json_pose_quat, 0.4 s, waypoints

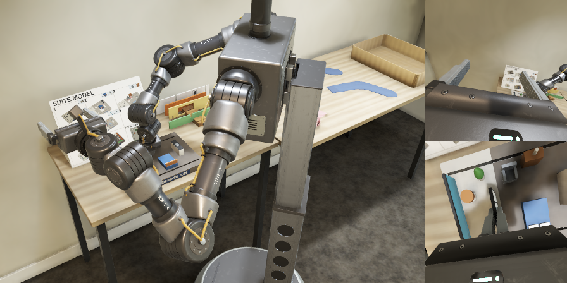R 506 -62 884, 29 -25 -92, -66 -75 0, 5. L 465 442 1406, 82 -56 -7, -57 -82 -6, 110. Base. Camera -134 1226 2022, 21 -77 -60, -97 -26 1
{"right": {"position": [0.506, -0.062, 0.884], "rotation": [0.068, 0.919, -0.344, 0.182], "gripper": 0.005}, "left": {"position": [0.465, 0.442, 1.406], "rotation": [0.180, 0.692, -0.237, 0.658], "gripper": 0.110}, "base": [0.000, 0.000, 0.000]}

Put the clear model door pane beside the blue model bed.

{"right": {"position": [0.504, -0.060, 0.875], "rotation": [0.077, 0.915, -0.343, 0.200], "gripper": 0.000}, "left": {"position": [0.466, 0.442, 1.406]}}
